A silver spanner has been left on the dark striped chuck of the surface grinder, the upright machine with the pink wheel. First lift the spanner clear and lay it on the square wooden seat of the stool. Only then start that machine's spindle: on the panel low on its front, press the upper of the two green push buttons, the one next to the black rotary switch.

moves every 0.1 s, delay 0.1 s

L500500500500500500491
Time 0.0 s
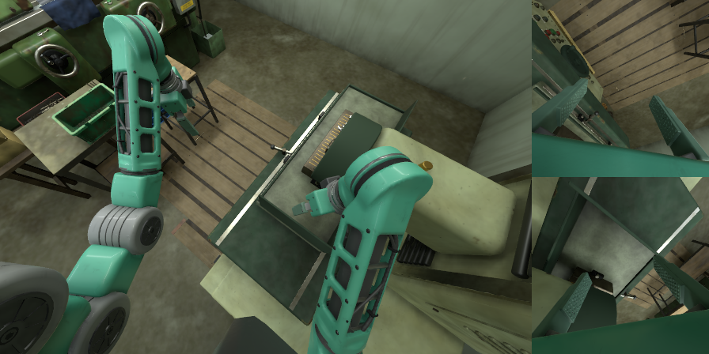C568 R531623274488599507403490476104e519601186 L438623349506599509480493598104e423603259

R498499499501497499500 L484499513505501509500
R496498498503493498500 L459498534512503524482e503502507
R494497496504490498500 L444490553519505535500
R494497495504489498500 L443479564523506539476
R495497495504489497500 L453464567526508538500
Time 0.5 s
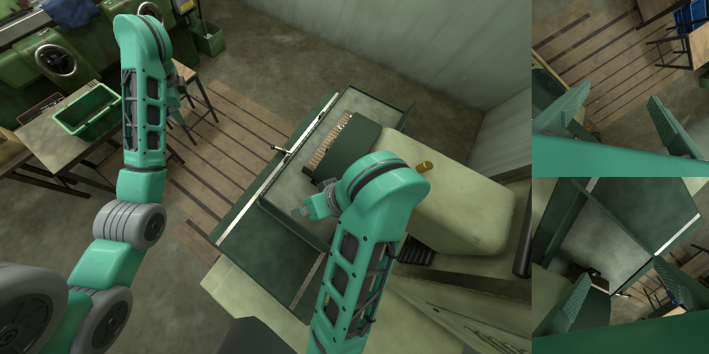C568 R529622273489599510406493467104e519601184 L423621362477594525490472596091e424603262

R495497495505488497500 L465452569528510536483
R496498493505488497500 L480443567529512534500
R496499493504489497500e497509490 L494437564529514531489e505505505
R497499493504489497500 L510434559528516529500
R497500492504489496500 L523432555528518527490
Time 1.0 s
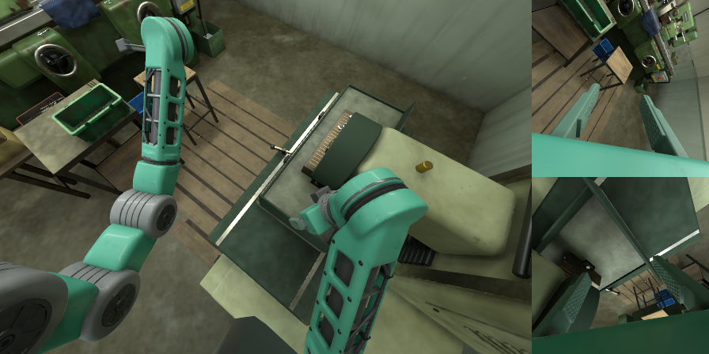C568 R527621271492598516414501450104e517604179 L412597393444551566530439573062e428607268

R498500491504488496500 L536432548527520525500
R498501490503489496500 L546437540525521523490
R498501490503489497500 L556439534524522522500
R498501490504489496500 L564444528523524521491
R498502489504488496500 L572450520521525520500
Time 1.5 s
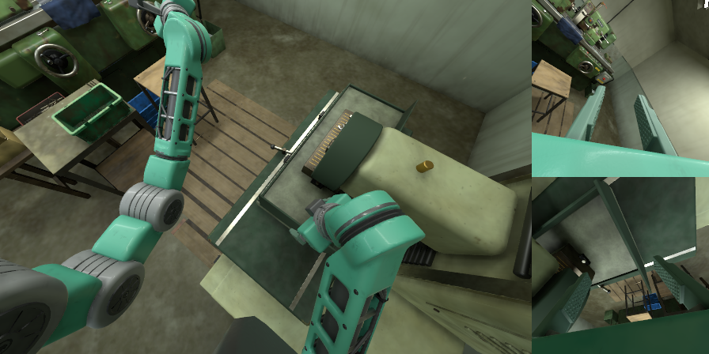C568 R526621266495598522426511433104e516607172 L434565414464494593575438525043e432607273

R497502488503488496500 L576457512519526519492
R497503488503488496500 L582464506518527519500
R498502488503489496500 L584471500516527518496
R497503487503489496500 L585480493514527518500
R497502487502489496500 L586485486513528518500
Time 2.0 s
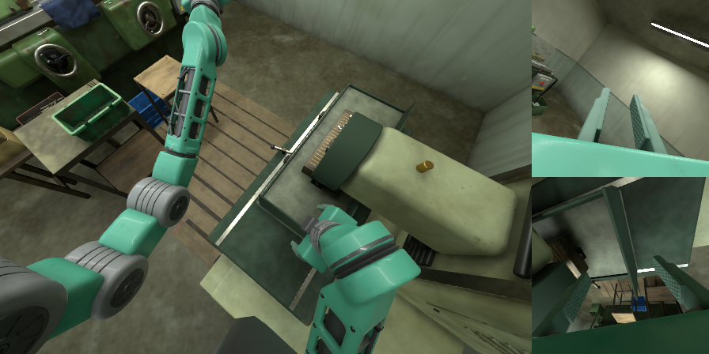C568 R525622261497597526440519423104e514609165 L467549417505466594590460481033e435607275

R497503487502488495500 L586493480511529518500
R496502487502488496500 L584500475510529518500
R496502487502488496500 L583508469508529519500
R496502487502489496500e499502490 L580516465507529520500e504465499
R495502487502489495500e499505492 L576523460505529521500e505467501
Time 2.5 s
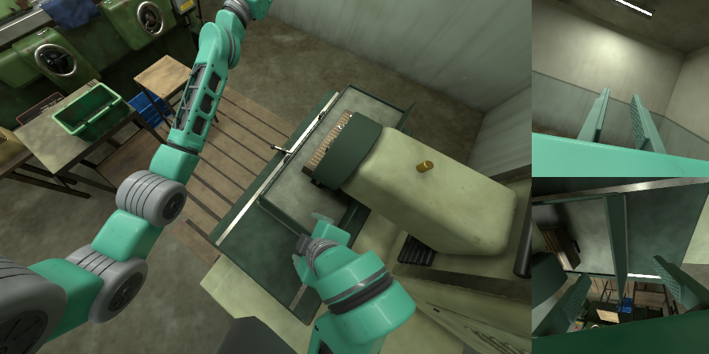C568 R523623254499596529457526413104e513611156 L506548406555460574578492438033e437597274

R493502487502488495500e499508485 L571530456504529521500e506479504
R493503486502488496500 L566540452503529523500e507492506
R493502486501488496500 L559547449502529524500e508498508
R493501488501489496500 L550551448501529525500e508497508
R492502489501488496500 L543556446501528527500
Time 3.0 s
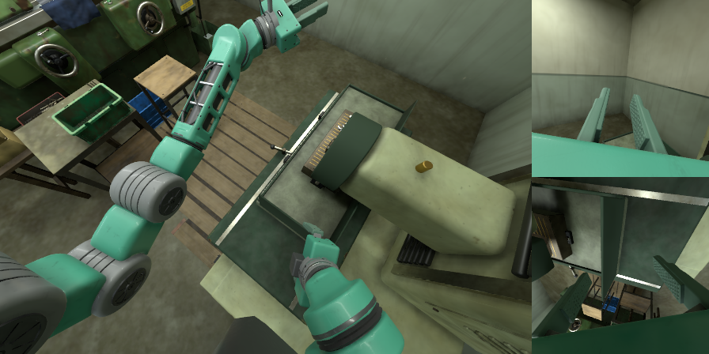C568 R520624248500595532477531408104e513614149 L537565385591484537540518410033e440589276

R492502489501488496500 L532562445500528528500
R492501489501488496500 L522566444500527530500
R491501489501488496500 L510571445500527532500
R491501489501488497500 L498573447500527534500
R490502490500488497500 L484575452501526537500
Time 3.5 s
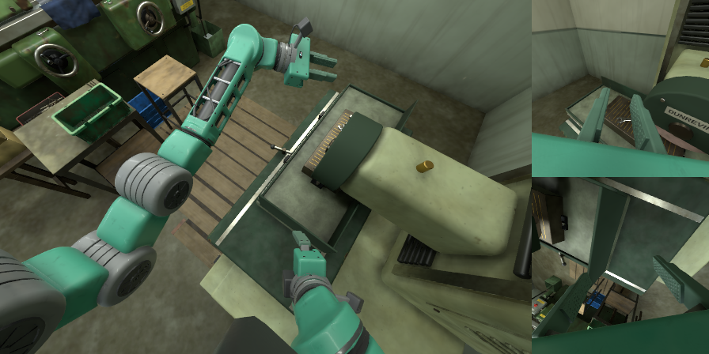C568 R516624243500594533498533406104e513614141 L549594359596529495487526404033e444586278

R489501491500488497500 L471575457502526540500
R489502491500488496500 L456572465504525543500
R490501492501488496500 L443567474505525545500
R492501494501491497500 L450548485505519536500
R496500497 L470525494
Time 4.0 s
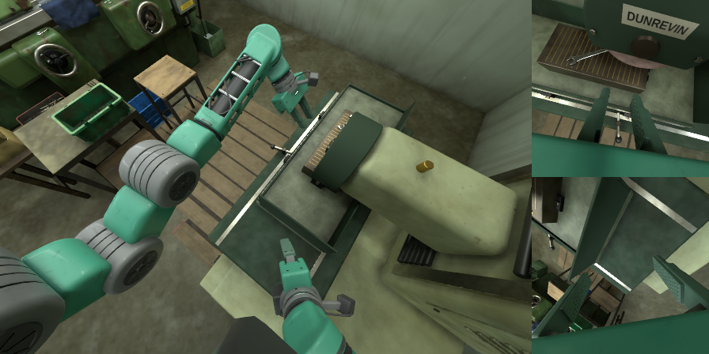C568 R511625239499594534518534408104e514613136 L531628342550580468440505420033e450580282

Re499518511 Le503525502
L498501499500501502500
Re499519513 Le501521500
hold
hold
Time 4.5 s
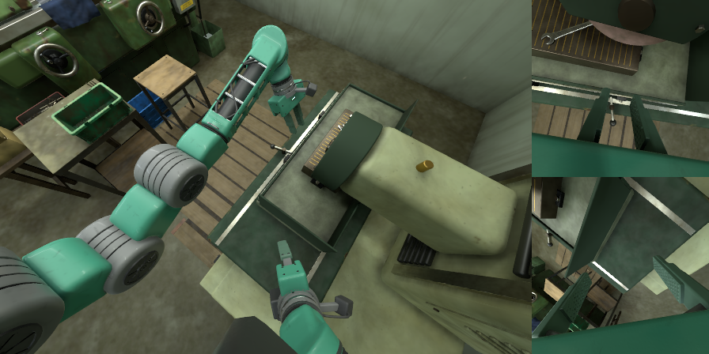C568 R510625238499594534521534408104e515614135 L526631341539586467435500424033e452585283

L499500500
hold
hold
hold
B500502498
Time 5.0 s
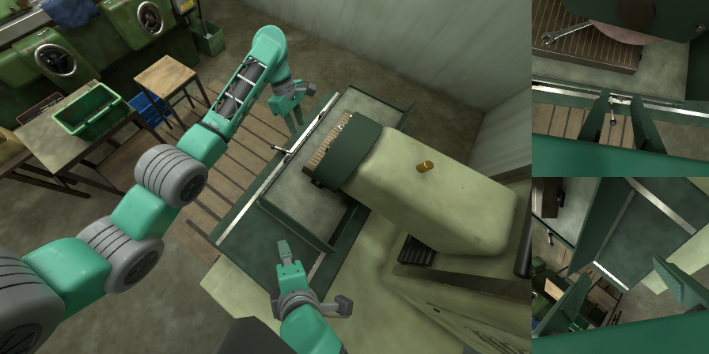C568 R510625238499594535520534408104e515617137 L526631342539586466435500424033e452586283

B501507494
B502514487
B502521480
B503529473
B504536467
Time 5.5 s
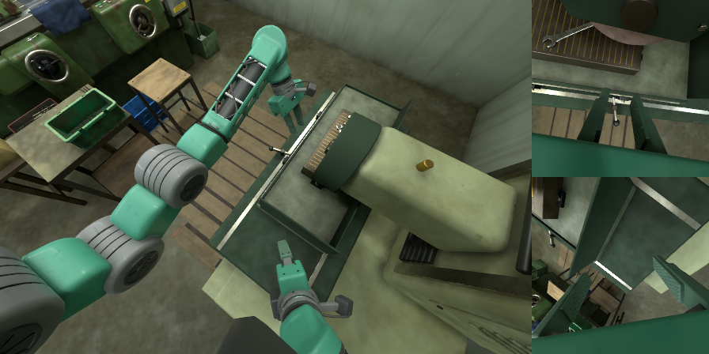C568 R510625238499594535520534408104e516617137 L526631342539586466435500424033e452585282

B505542461
B506547455
B507553450
B509558445
B509562441
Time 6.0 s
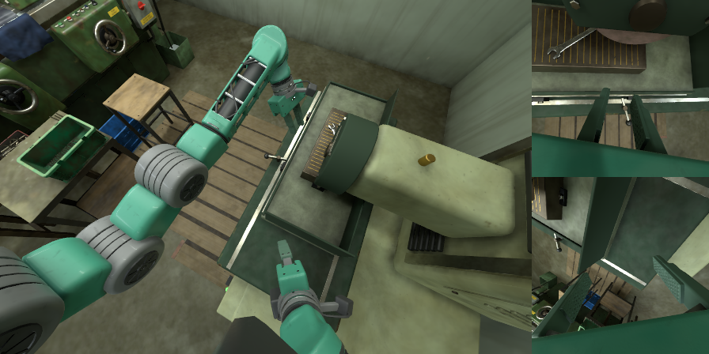C568 R510625238499594534520534408104e518617136 L526631341539586466435500424033e452585280

B510565438
B510570435
R499500501 B511572433
B512574431
B512574429
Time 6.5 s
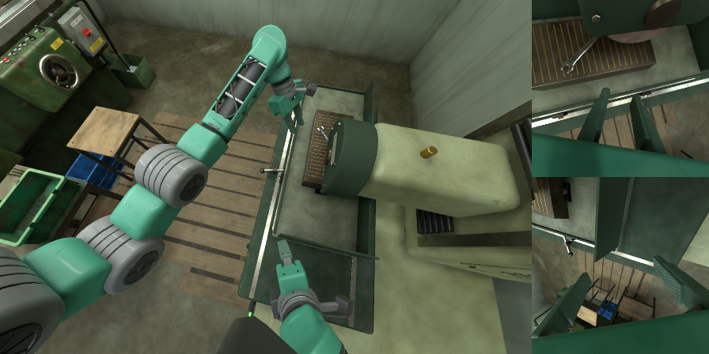C568 R510625238499594535520534408104e519617136 L526631342539586466435500424033e452585280

B512574429
B511575429
B511574431
B511572433
B511569435
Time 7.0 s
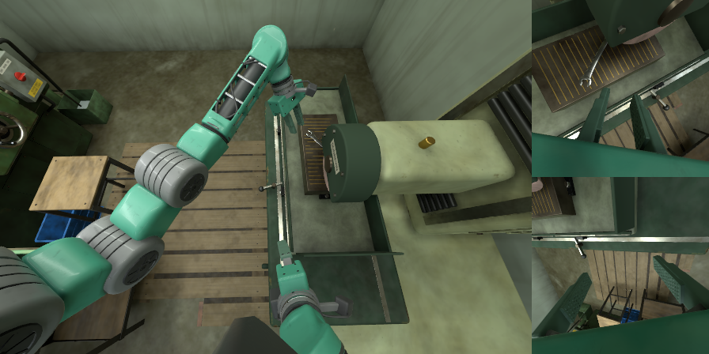C568 R510625238499594535520534408104e519617136 L526631342539586466435499424033e453585280

B510566437
B509562441
B508559444
B508554449
B507548455
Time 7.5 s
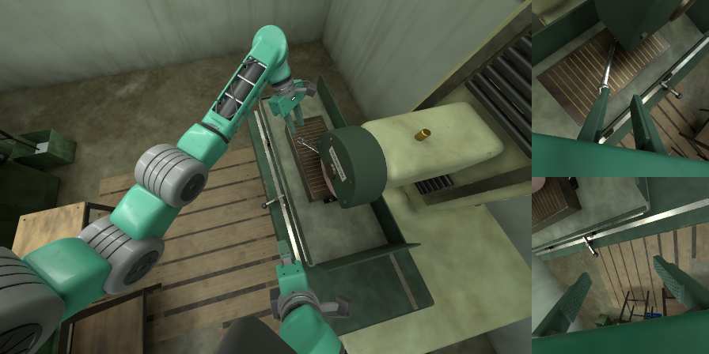C568 R510625238499594535520534408104e518617136 L526631342539586466435500424033e452585281

B506543460
B504536466
B503529472
B502522478
B502516485
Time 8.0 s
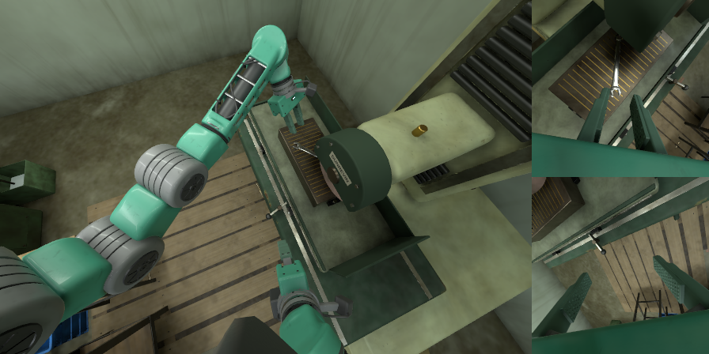C568 R510625238499594535520534408104e516617137 L526631342539586466435500424033e452585282

B501509492
hold
hold
hold
hold
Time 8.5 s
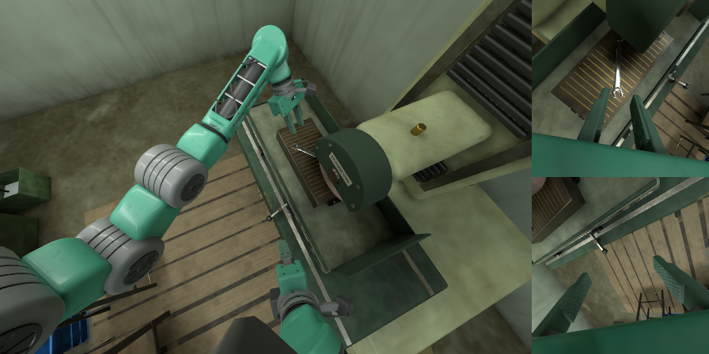C568 R510625238499594534520534408104e515617137 L526631342539586466435500424033e452585283

hold
L509515495501496502500
L518529489503492504500
L524540484504489505500
L525539484504489505500
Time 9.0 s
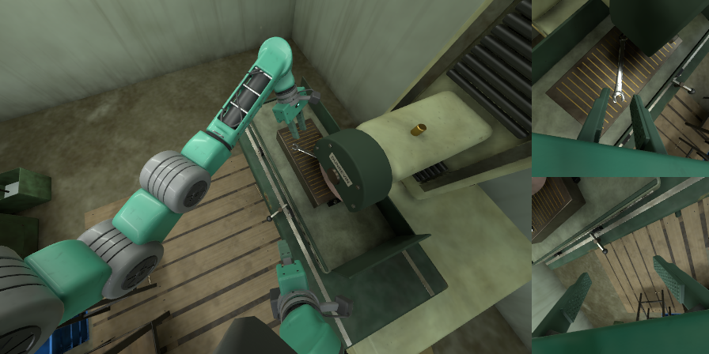C568 R510625238499594534520534408104e515617137 L531640338538588472442500419033e453591279

L522534487503491504500
L520529489502494503500
L517523490
L515518492
L510510495501500500500
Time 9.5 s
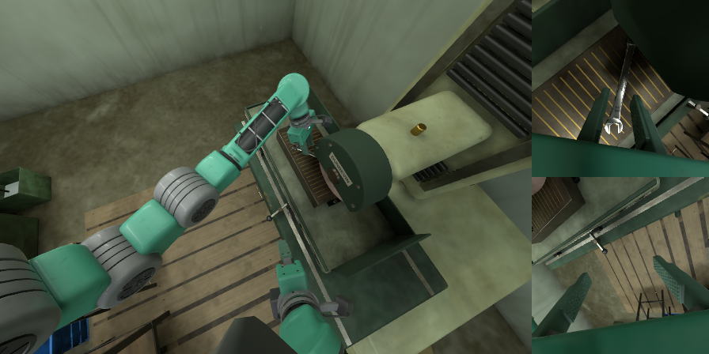C568 R510625238499594534520534408104e515617137 L540652333536590478449499414033e456596275

hold
hold
hold
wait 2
L500502500
L500503499
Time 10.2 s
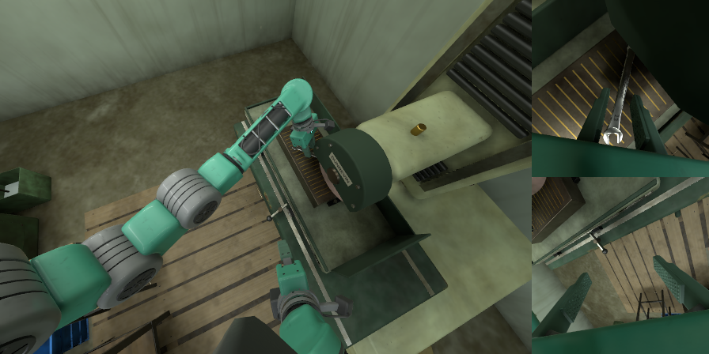C568 R510625238499594534520534408104e515617137 L542654332536591479449500414033e457597274

L500503499500501500500
L500503499
L500505500
L500506500
L500507500
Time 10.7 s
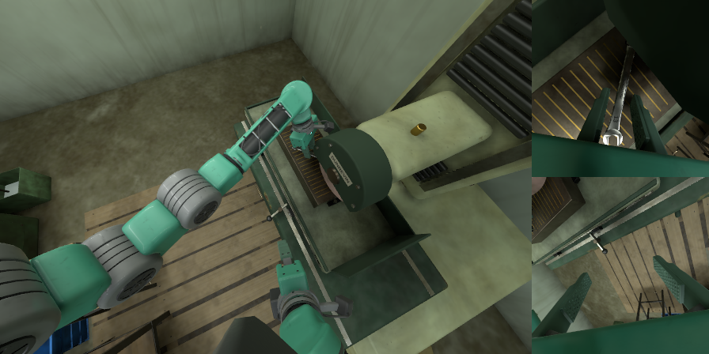C568 R510625238499594535520534408104e515617137 L542656332536591478448500414033e457597274

L500500500
hold
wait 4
L500502499500500500478
L500503499500500500467
hold
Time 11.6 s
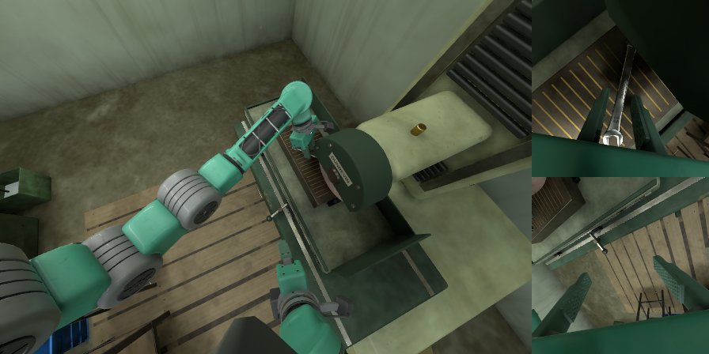C568 R510625238499594535520534408104e515617137 L542656332536591478448500414033e457597274

hold
hold
hold
hold
hold
hold
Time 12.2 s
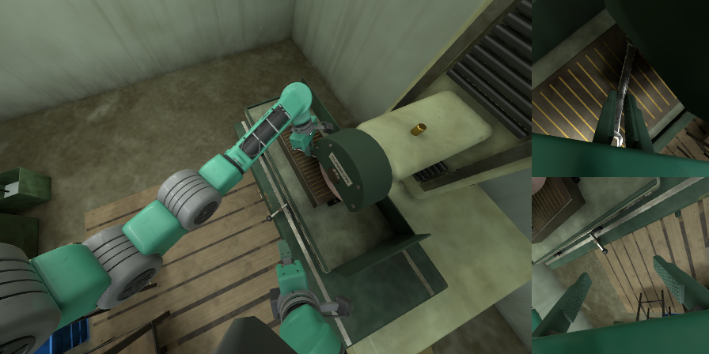C568 R510625238499594535520534408104e515617137 L542657332536591478448500414014e457598274

hold
hold
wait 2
L495487503
L488476508500499500500
L473473520500496500500
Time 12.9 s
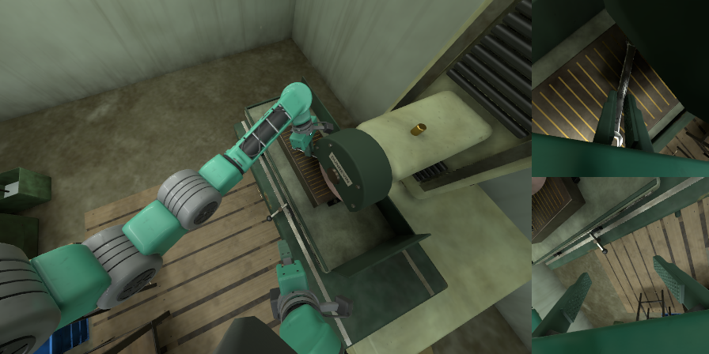C568 R510625238499594534520534408104e515617137 L541656332536591478448500414013e456597274

L459484530500491500500
L448493539500484500500
L445497544500479500500
L444499545500476500500
L443500545500475500500
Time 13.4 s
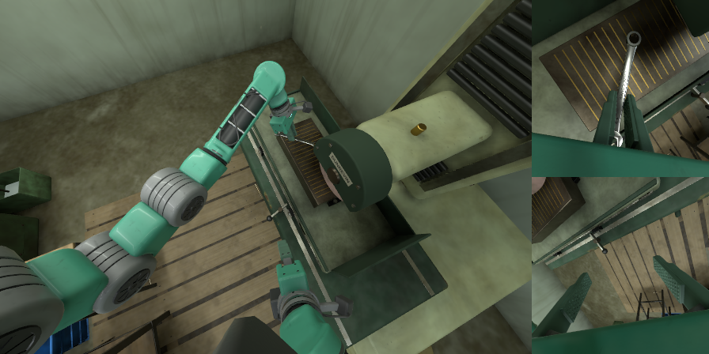C568 R510625238499594534520534408104e515617137 L523648346540591485465500406013e447597275

L440500543500474500500
L439500540500475500500
L436500536500475501500
L435500534500475500500
L433501530500475500500
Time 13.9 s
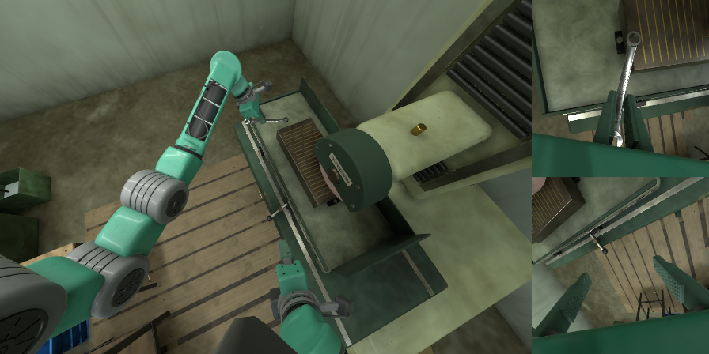C568 R510625238499594535520534408104e515617137 L494648366542591502506500400013e436600276

L432502528500475500500
L430502524500475501500
L429504521500475501500
L428505517501476501500
L429507513501476500500
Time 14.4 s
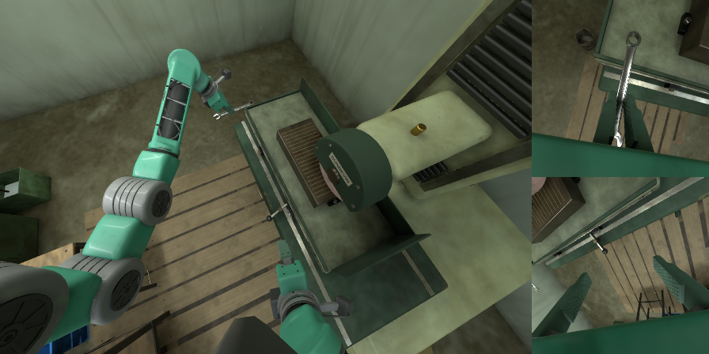C568 R510625238499594535520534408104e515617137 L462649379538591519545500411013e426602274

L428510509500476500500
L428512506500476500500
L428516503500476500500
L429520500500476501500
L431527496500477501500
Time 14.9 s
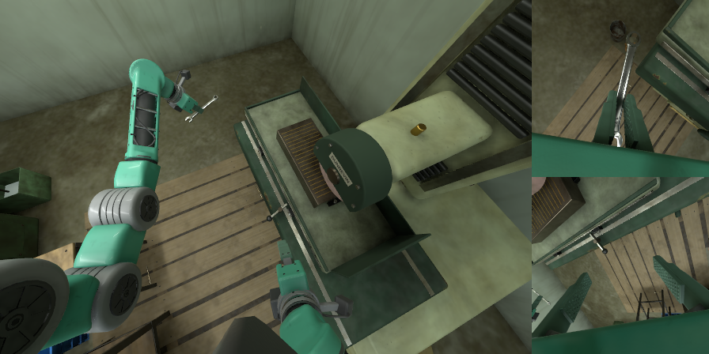C568 R510625238499594535520534408104e515617137 L428654384528590532576500435013e417605269

L434531494500478501500
L437535490500480500500
L439538487500480500500
L440540485500480500500
L441541483500480501500
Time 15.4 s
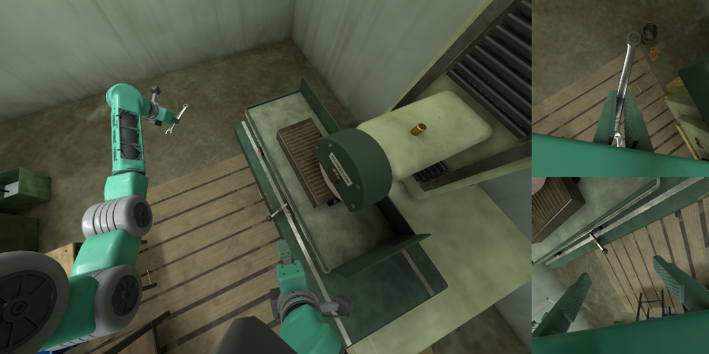C568 R510625238499594534520534408104e515617137 L396669380515591539594499466013e411610264

L443542481500480501500
L444543479500480501500
L445544476500480500500
L447543474501481500500
L448543472500481501500
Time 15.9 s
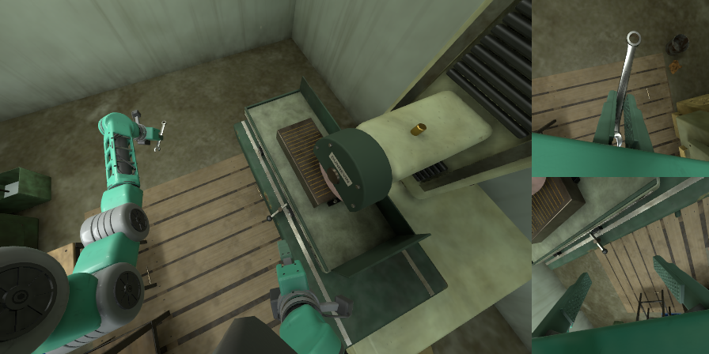C568 R510625238499594534520534408104e515617137 L369689371501591542600499498013e407615260

L450544470500481501500
L450543469500481501500
L451542466500481500500
L451540463500480500500
L452538459500479501500
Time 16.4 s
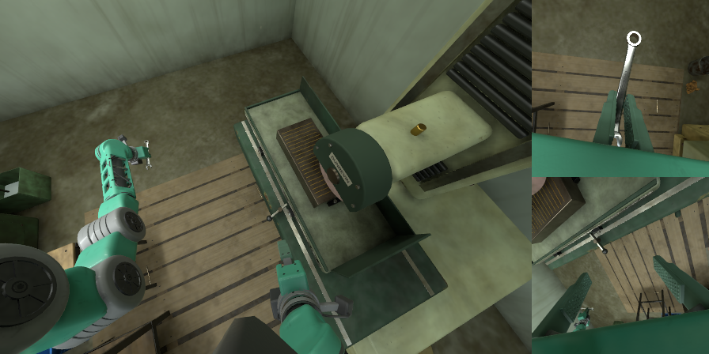C568 R510625238499594535520534408104e515617137 L342711355487591540595499532013e401620258

L453535455500478501500
L454532452500477501500
L455529449500477500500
L455527447500477500500
L456526446500477500500
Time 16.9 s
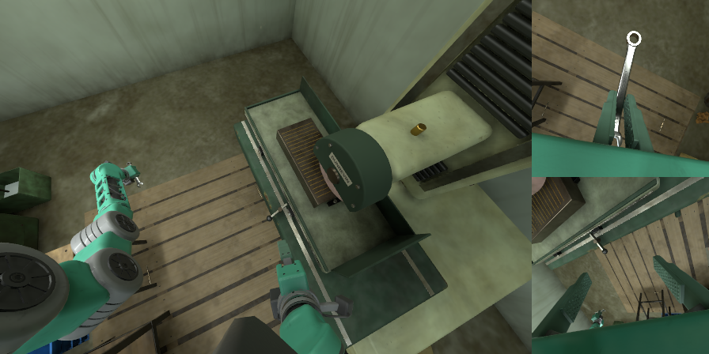C568 R510625238499594534520534408104e515617137 L322726336475591534579500561013e396622256

L459524449499478501500
L473516466499485501500
L488506485
L498500498500499500500
hold
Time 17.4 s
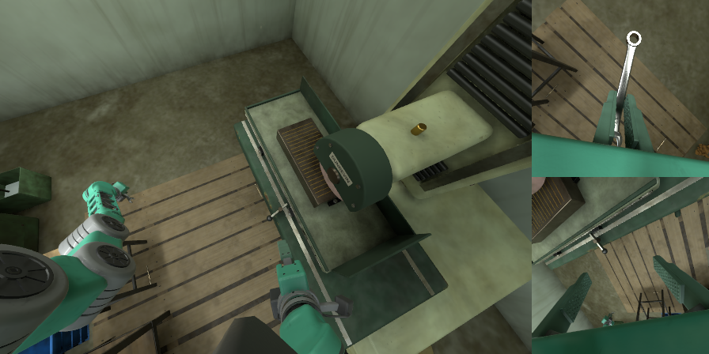C568 R510625238499594534520534408104e515617137 L306735317466591525559500580013e390623254

hold
hold
B498502503
B494506513
B487513528
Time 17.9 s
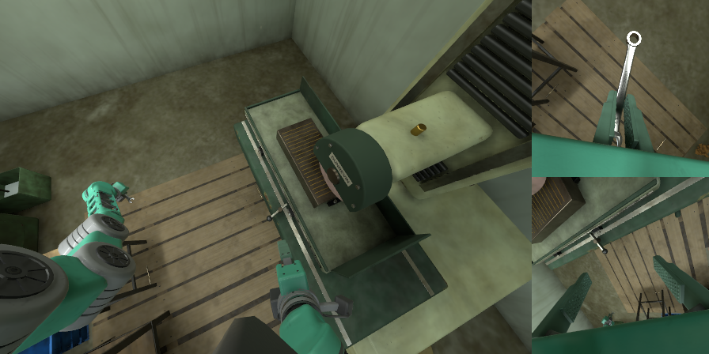C568 R510625238499594535520534408104e515617137 L307735317466591525560500580013e390623254

B480520543
B474525556
B469529565
B466532572
B463534576
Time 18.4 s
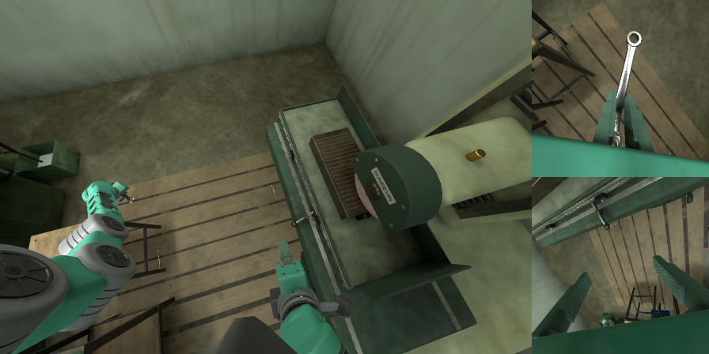C568 R510625238499594534520534408104e515617137 L307735317466591525560500580013e390622254

B463534576
B465533573
B468530567
B473525558
B479520545
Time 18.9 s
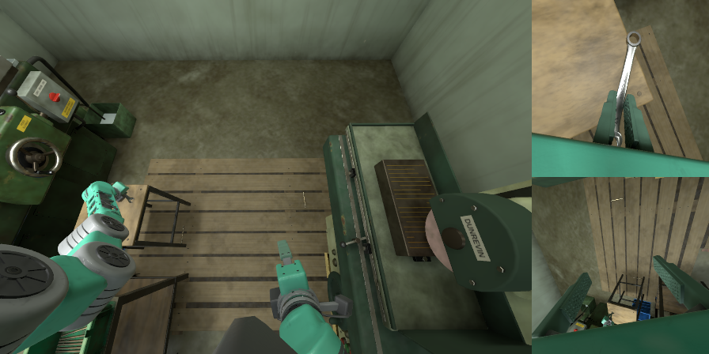C568 R510625238499594534520534408104e515617137 L306735317466591525560500580013e390622254

B486514532
B492508517
hold
hold
hold
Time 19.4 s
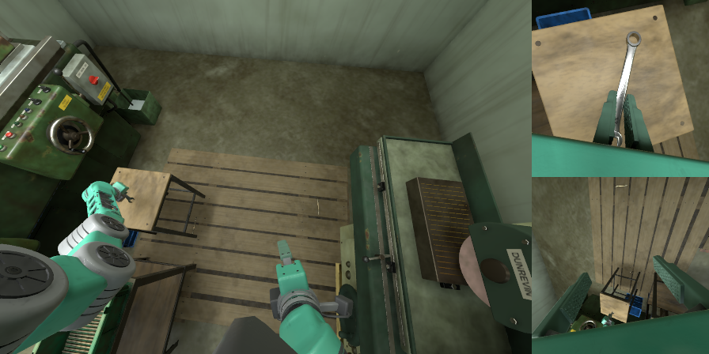C568 R510625238499594534520534408104e515617137 L306734317466591525560500580013e390622254

hold
hold
hold
hold
R500501500
R500505500e500505500 L500505500e500505500
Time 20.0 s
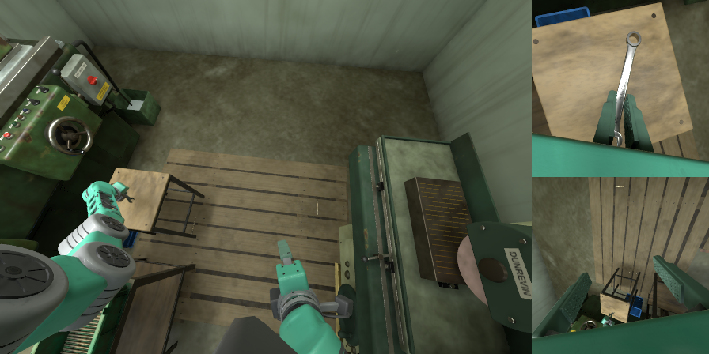C568 R510625238499594534520534408104e515617137 L307735317466591525560500580013e390623254

R500513500e500514500 L500513500e500514500
R500522500e500522500 L500523500e499521501
R500529500e500526498 L500528500e498525502
R500530500e500527498 L500530500e497526502
R500529500e500527499 L500529500e498526501
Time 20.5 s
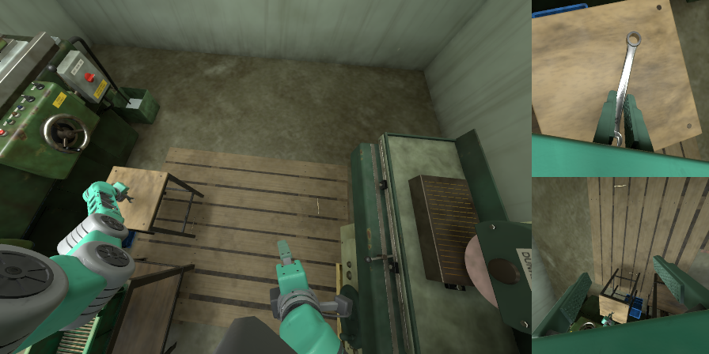C568 R510626238499594535520534408104e515618137 L307736317466591525560500580013e389622255

R500526500e500526500 L500526500e500526500
R500521500e500524502 L499520501e503526498
R500513500e500517503 L499512500e505520497
hold
L500500500
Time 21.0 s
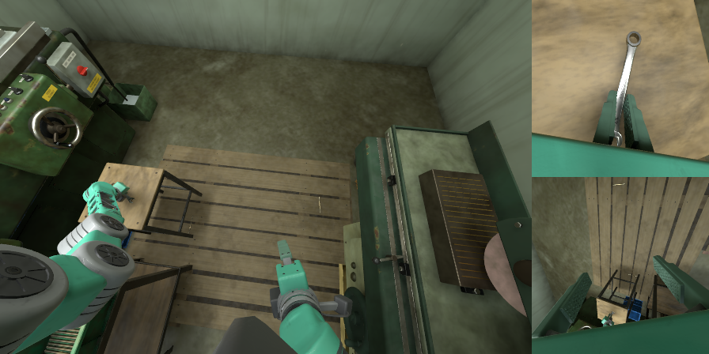C568 R510626238499594534520534408104e515617137 L307735317466591525560500580013e390623255

hold
hold
hold
L500501500
L500503500
L500505500
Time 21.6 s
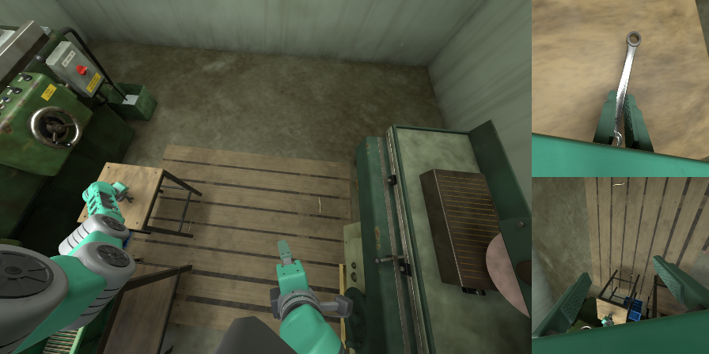C568 R510625238499594534520534408104e515618137 L307735317466591525560500580013e390623254

L500506500
L500506500
L500507500
L500507500
L500500500
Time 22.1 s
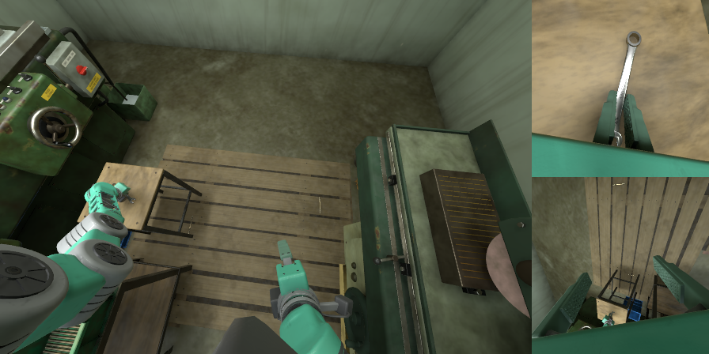C568 R510625238499594534520534408104e515618137 L306737317466591525560500580013e388623256

L502500499
hold
hold
hold
hold
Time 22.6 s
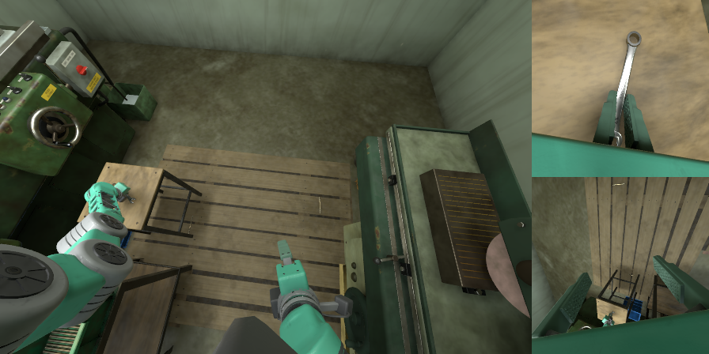C568 R510625238499594534520534408104e515618137 L307737317466591525560500580013e388623255

L500500500500500500518
hold
hold
hold
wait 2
L503502502500500500527
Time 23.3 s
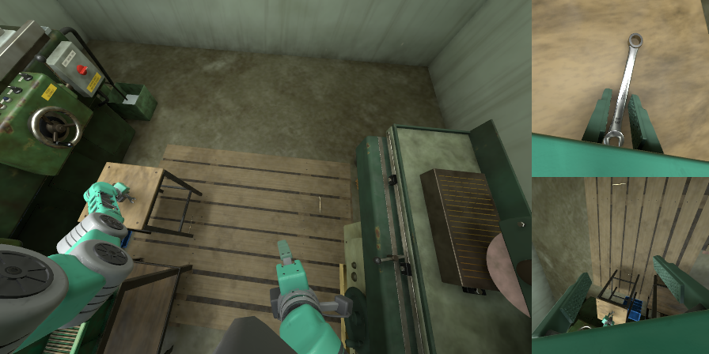C568 R510625238499594534520534408104e515617137 L306736317466591525560500580030e389622255

L503494500
L505484498500500500538
L511469494
L516456488e540507471
Re500500500 L526453481e547505465
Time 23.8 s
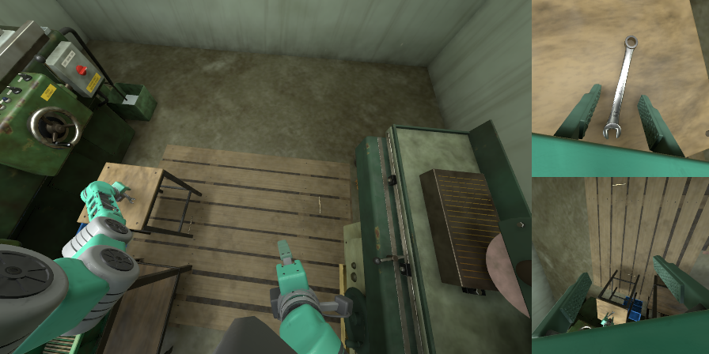C568 R510625238499594534520534408104e515618137 L308731316466591525560500580064e394623251

L532457476
L526471481
L513486490
hold
hold
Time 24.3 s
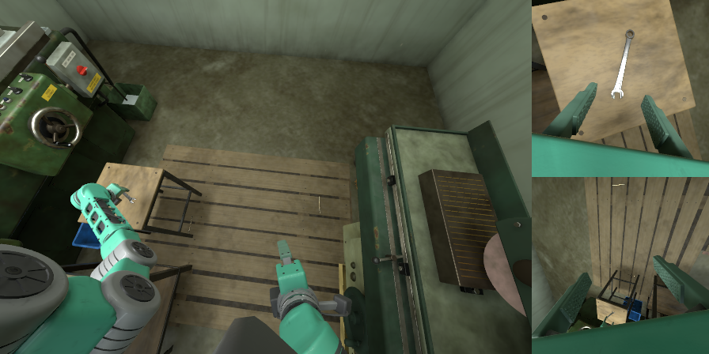C568 R510626238499594534520534408104e515619137 L319715308466591525560500580073e411625238

hold
hold
hold
L500501500
hold
hold
